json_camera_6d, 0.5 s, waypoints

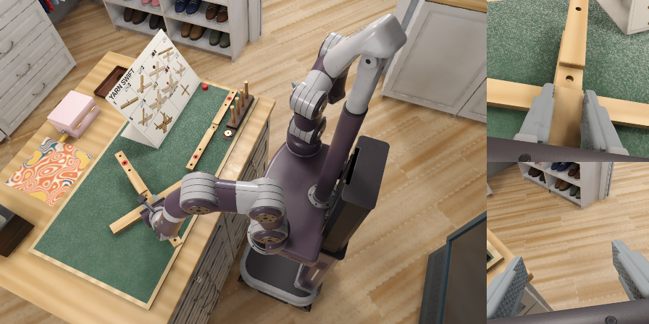R 261 -347 1432, -33 -42 84, 90 -42 14, 94. L -333 143 1207, -46 -25 85, 80 -53 28, 32. Base. Camera 1214, -3 -51 -86
{"right": {"position": [0.261, -0.347, 1.432], "rotation": [-0.299, -0.802, -0.517, 0.896, -0.423, 0.138], "gripper": 0.094}, "left": {"position": [-0.333, 0.143, 1.207], "rotation": [-0.376, -0.812, -0.447, 0.804, -0.526, 0.279], "gripper": 0.032}, "base": [0.000, 0.000, 0.000]}

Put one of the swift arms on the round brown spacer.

{"right": {"position": [0.262, -0.347, 1.432], "rotation": [-0.299, -0.802, -0.518, 0.896, -0.423, 0.138], "gripper": 0.094}, "left": {"position": [-0.334, 0.146, 1.212], "rotation": [-0.375, -0.811, -0.449, 0.804, -0.526, 0.279], "gripper": 0.021}, "base": [0.000, 0.000, 0.000]}
